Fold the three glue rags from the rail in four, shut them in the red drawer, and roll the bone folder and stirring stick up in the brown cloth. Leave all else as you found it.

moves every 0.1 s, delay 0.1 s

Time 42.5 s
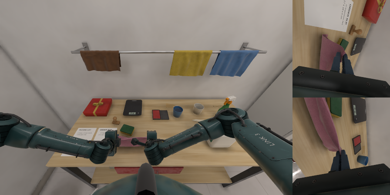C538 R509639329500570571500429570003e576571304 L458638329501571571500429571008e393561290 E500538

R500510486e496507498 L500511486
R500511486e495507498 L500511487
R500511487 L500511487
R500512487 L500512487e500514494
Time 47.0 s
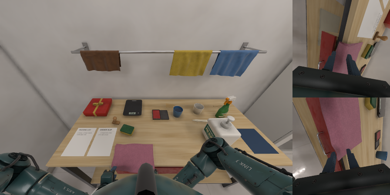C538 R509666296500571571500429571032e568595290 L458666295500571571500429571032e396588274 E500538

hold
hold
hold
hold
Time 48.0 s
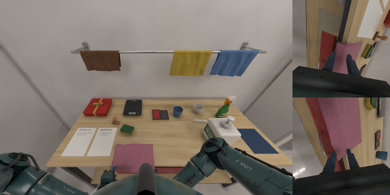C538 R509666296501572569500431572036e568595290 L458665295500572570500430572034e395588274 E500538

R501483502488500500500 L500484501487500500500
R501480503484500500500 L500481502484501500500
R500482503484502501500 L500482505484503501500
R500486503487505502500 L500485507484505502500
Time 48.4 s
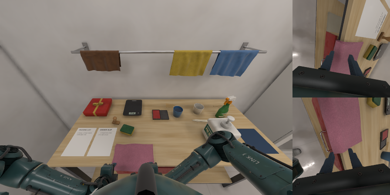C538 R509658297501584554502446584042e574588294 L458658296501584554503446584042e391579277 E500538

R500489503490508503500e508491505 L501487511486508502500
R500489504491510504500 L502487515487511503500
R499490503492511505500 L502489519487512504500
R499492503493512505500 L503489522487512504500e506473520
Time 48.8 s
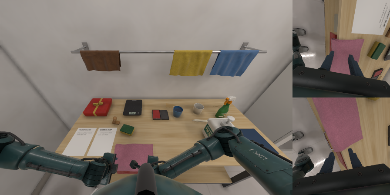C538 R509653298502591542517459590042e577585295 L458653302503593536517464592042e390568283 E500538

R499493503493512504500 L504490524487512503500e509473521
R498493503493512504500 L504491525488512503500e511475520
R498494502492512505500 L504493524488512503500
R498496502492512505500 L505494522487512503500
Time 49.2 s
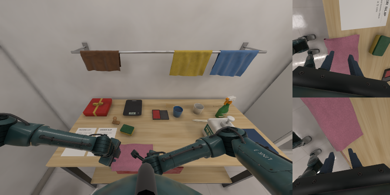C538 R508651299502595531535470589042e579585295 L460649312503598519535481592042e394558291 E500538

R498497503493512504500 L505495519487512503500
R496498503493512504500 L505496516488512503500
R496499503495513504500 L505498512491514502500
R496500503497515504500 L506499510494516501500
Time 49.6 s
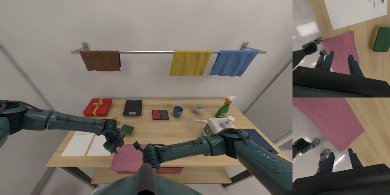C538 R507650301501598522552481583042e580587293 L462648319501600502552498586042e401554297 E500538

R495501503498516504500 L506501508496517500500
R493501503498516504500 L507502508497517499500
R491503503499517503500 L508503508497517498500
R490503504499517503500e489507499 L509504507497517498500
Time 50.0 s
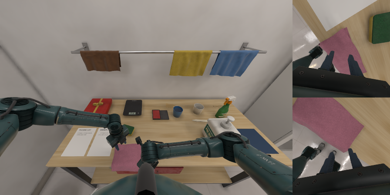C538 R504651302501598519571486569042e578590291 L465648323502600496571501570042e405555300 E500538

R488504504499517503500 L510505507498517499500e513502507
R487504504499517503500 L511505507498518499500e514502507
R486506503499517503500 L511506507498518498500e515504507
R484507503500517503500 L511508505497517498500
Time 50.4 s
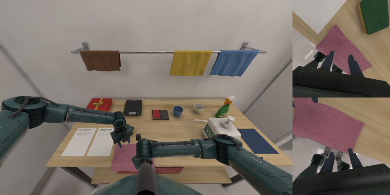C538 R499652303501598518586490549042e573593290 L470650326502600492587502550042e411556303 E500538

R483507504500517503500 L512509505498517499500
R482508504499517503500 L513510504498517499500
R481509503499517503500 L513512503498517499500
R480510503499517504500 L513512503498517498500
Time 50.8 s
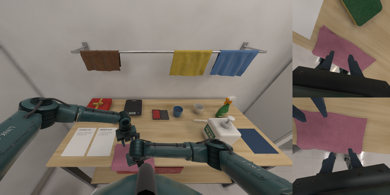C538 R491656305501599517596494526042e565597288 L475654327502599488596502527042e418560305 E500538

R479511503500517504500 L514514502498518498500
R480512503499517503500 L514514501498517499500
R483510502499513502500 L512513500498514499500
R487508502500510502500 L509509501499510499500
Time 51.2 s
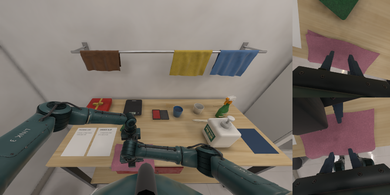C538 R483660306501599515600499504042e556601284 L480660328500599485600500503042e425565306 E500538

R493504501 L505505500499505499500
hold
L500500500500500500500
hold
hold
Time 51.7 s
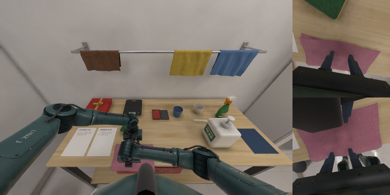C538 R482661306501599516600500499042e554601283 L482661328500599484600500499042e427566306 E500538

R500502500 L500502501
R501505500 L500505501
R501508500 L500508501
R502510501 L500510501
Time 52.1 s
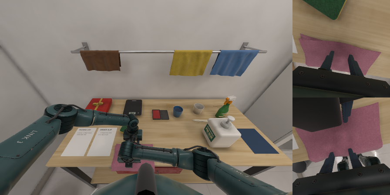C538 R482663306500599516600500499042e554602283 L482663328500599484600500499042e428567306 E500538

R502511501 L500511501e507504500
R502511501 L500510501501500501500
R502509501500500501500 L500508501
R501506501 L500507500
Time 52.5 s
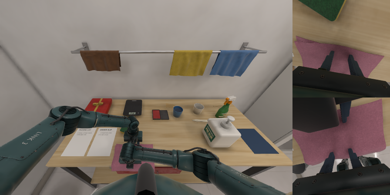C538 R483668307500599516600500499042e555603282 L482667329499599485600500499042e430569305 E500538

hold
R500501500 L500501500
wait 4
R500501500 L500502500
R500502500
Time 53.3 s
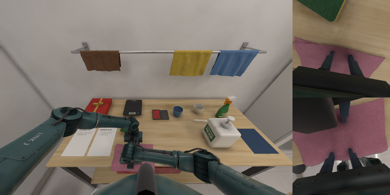C538 R483668307500599516600500499042e555603282 L482668329500599485600500499042e430570305 E500538

R500503501 L500503499
R500503501
R500504501
hold
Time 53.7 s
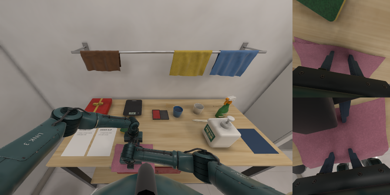C538 R483669307500599516600500499042e554603282 L482668329500599485600500499042e430570305 E500538

hold
R500503501
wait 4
R500503500500500500495 L499503499499499500495
hold
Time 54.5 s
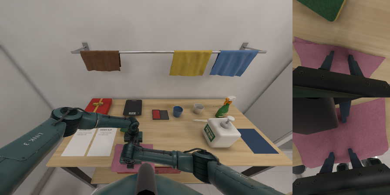C538 R483669307500599516600500499038e554603282 L482668329500599485600500499039e430570305 E500538

R500502500500500501495 L499503500500500500495
hold
R500503500500500500495 L499503500500500501495
hold
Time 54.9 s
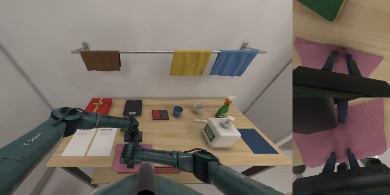C538 R483669307500599516600500499028e554603282 L482668329500599485600500499029e430570305 E500538

R500503500500500500495 L499503499499500500495
hold
R500503500499500501495 L498503499499500501495
L498503499500500501500
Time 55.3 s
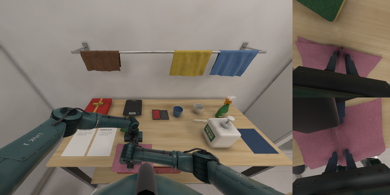C538 R483669307500599516600500499019e554603282 L482668329500599485600500499020e430570305 E500538

R500503500500500500495 L499503499500500500495
hold
R500503500500500500496 L498503499499500501495
hold
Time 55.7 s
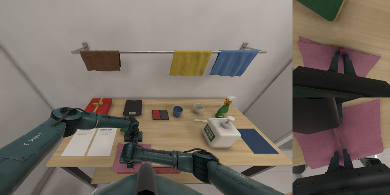C538 R482669307500599516600500500011e554603282 L482668329500599485600500499011e430570305 E500538

R501503500500501500497 L499503499500500500497
L499504499500500500500
R501504500500500500497 L499503500500500500497
hold
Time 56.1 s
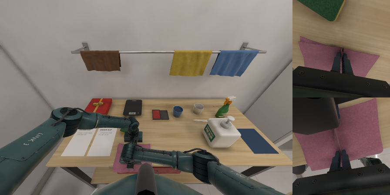C538 R483669308500599516600500499002e554603282 L482668329500599485600500499004e430570305 E500538

R501503500
hold
R501503500499500500497
L499503499499500500505
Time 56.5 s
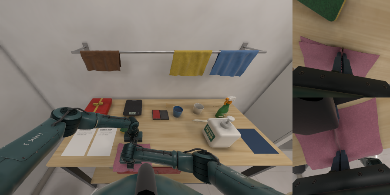C538 R482669308500599516600501499002e554603282 L482668329500599485600500499004e430570305 E500538

R501504500
R501504500500500500505
R501503500
hold
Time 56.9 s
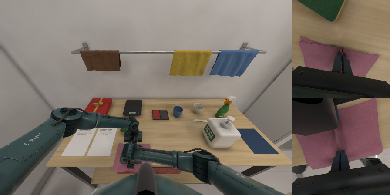C538 R482669308499599515600501499002e554603282 L482668329500599485600500499004e430570305 E500538

hold
R501504500
hold
hold
R501503500
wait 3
R501504500
hold
hold
R501501500 L500500500
R501497500 L500497500
R501492500 L500492500
R500487500 L500487500
R500485500 L500485500
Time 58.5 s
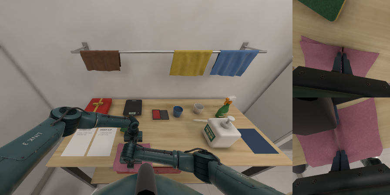C538 R483667307499599515600501499002e555603282 L482666329500599484600500499004e429568305 E500538

R500486500 L500486500
R499486500 L499487500
R498486500 L498487500
R497486500 L497486500
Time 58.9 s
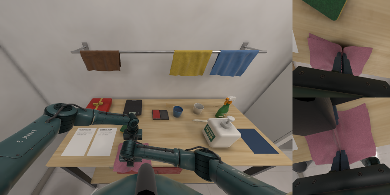C538 R483661307499599515600501499002e556602283 L482660328500599484600500499004e426565306 E500538

R496487500500500499500 L497487500
R495487500 L495487500
R494487500 L494487500
R493487500 L493487500e492488501
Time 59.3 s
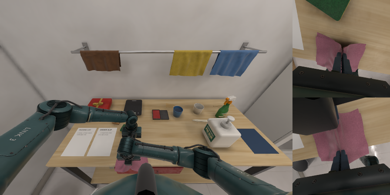C538 R481655307500599515600500499002e554600284 L480654329500599484600500499004e423561306 E500538

R492487500 L492488500
R491488501 L491488501
R491489500e492493505 L491488500
R492491500 L491490500
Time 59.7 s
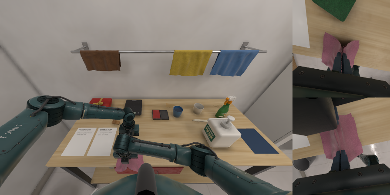C538 R477650307500599515600500499002e550599286 L476649329500599485600500499004e419557306 E500538

R494493500 L494493500
R497496500 L497496500
hold
R500500500 L500500500
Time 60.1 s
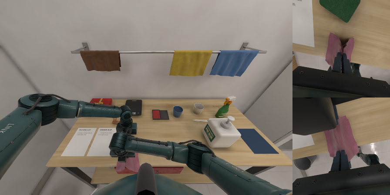C538 R475647307500599515600500499002e549598287 L474646329500599484600500499004e417555306 E500538

hold
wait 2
R499497500 L499497500
R497493500 L498493501
R494488500 L496489502
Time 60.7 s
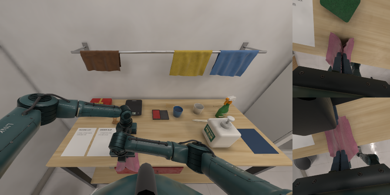C538 R475646307500599515600500499002e548597287 L474645329500599484600500499004e416555306 E500538

R492486500 L494487501
R491486501 L492487502
R491488501 L492488502
R490491500 L491492502
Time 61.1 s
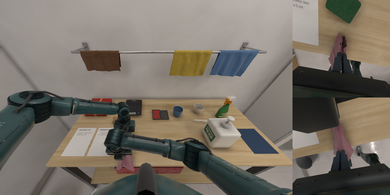C538 R471641308500599515600500499002e545595288 L471640329500599484600500499004e413552305 E500538

R489494500 L491495502
R487497500 L490496502
R487498500 L488497502
R486498500 L486498502
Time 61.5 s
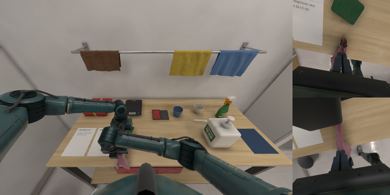C538 R466639308500599515600500499002e539594288 L467638330500599484600500499004e410551303 E500538

R485499500 L484498502
R484499500 L483499502
R483499499 L483499502e490495495
R485499499 L486500502
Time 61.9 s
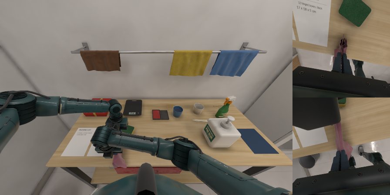C538 R460638308500599516600500499002e533592287 L460638330500599484600500499004e405549301 E500538

R489500500 L490500502
R494500499 L494500501
R498500499
hold
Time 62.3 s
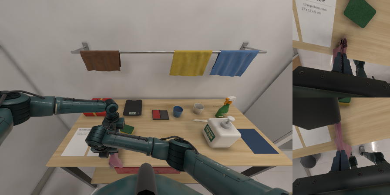C538 R457638308500599516600500499002e530591287 L457638330500599484600500499004e403549300 E500538

hold
hold
hold
hold
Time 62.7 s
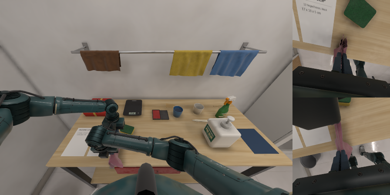C538 R457638308500599516600500499002e530591287 L457638330500599484600500499004e403549300 E500538

hold
hold
hold
hold
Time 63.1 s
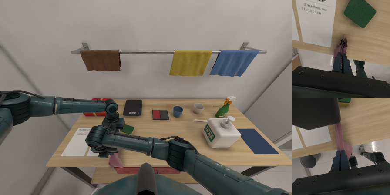C538 R457638308500599516600500499002e530591287 L457638330500599484600500499004e403549300 E500538

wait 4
R502499500501496500500 L499500502501496500500
R504498502502492500500 L498499503502492500500
R507498504502488500500 L498497503503487500500
R509498505502485500500 L497497504504484500500
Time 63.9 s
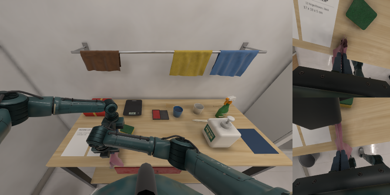C538 R458638309499598518600500509002e533591288 L456637331501599486600500509004e402549299 E500538

R510498506503483499500 L497497504504483500500
R510499507504482499500e516495511 L498497504504482499500
R510500508504482499500 L498497503505482499500
R510501508504483499500 L498498503505482498500e491495494
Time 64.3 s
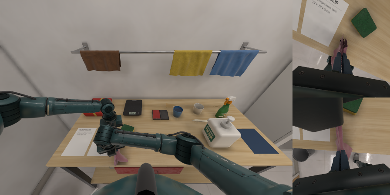C538 R462637312495597522594498534002e540589292 L455636333505600493594497534004e398548297 E500538

R510501508504483498500 L498498503504483498500
R511501509505482498500 L499499502504483498500
R511500510505483498500 L500499503505483498500
R510500510505483498500 L500499502505483498500
